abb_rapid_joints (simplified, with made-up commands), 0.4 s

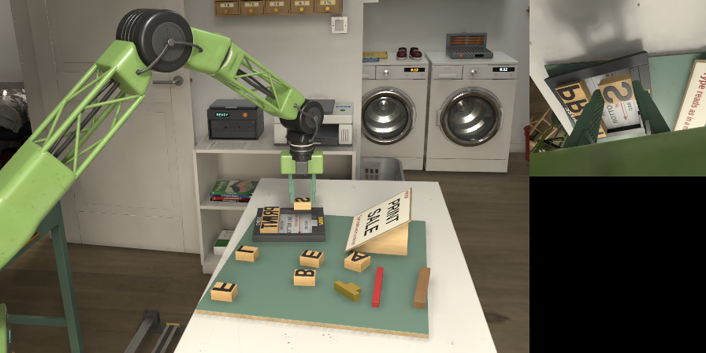R joints -15 45 80 0 55 -48, 949 243 59, 0 0 -100, 89 -46 0, 45. Torso joints 551. Base. Camera 284 -1084 651, 37 87 -33, 92 -40 -3
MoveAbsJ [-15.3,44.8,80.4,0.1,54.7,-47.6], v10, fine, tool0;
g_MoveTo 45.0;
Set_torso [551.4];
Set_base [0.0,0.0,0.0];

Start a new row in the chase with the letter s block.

MoveAbsJ [-15.3,45.0,80.6,0.1,54.4,-47.5], v10, fine, tool0;
g_MoveTo 40.0;
